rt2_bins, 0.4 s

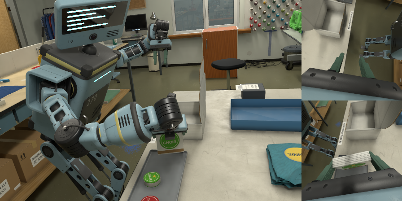R 557 -284 966, -22 67 -71, 95 31 -1, 95. L 389 257 1098, 1 -52 -86, -100 0 0, 46. Base. Camera 787 -1050 1412, -32 87 -36, 95 30 -12

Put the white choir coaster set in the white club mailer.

0 129 153 147 115 136 82 44 128 128 128 128 128 128 147 128 128 128
